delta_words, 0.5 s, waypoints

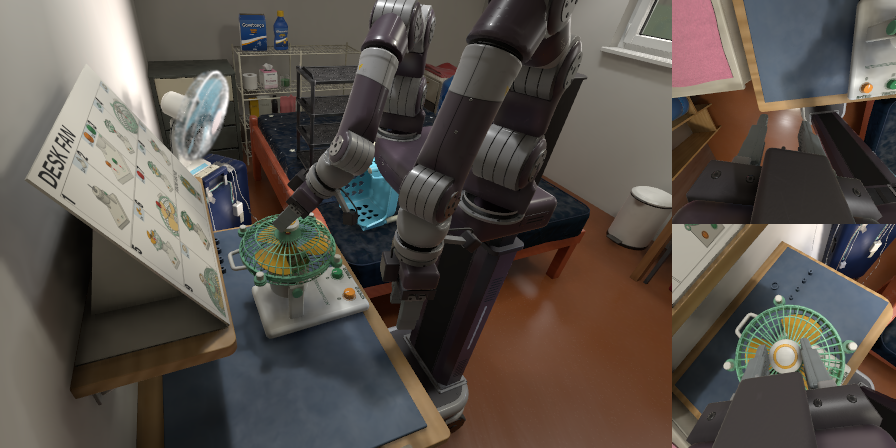R -78 462 657, -55 81 23, 38 0 93, 46. L 138 470 422, 1 100 1, -7 -1 100, 45. Base. Camera 754, 3 58 81, 100 -6 0

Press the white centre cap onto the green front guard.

R down 8 near 2 tipaway 0 close 10 L away 1 tipaway 0 B500500499
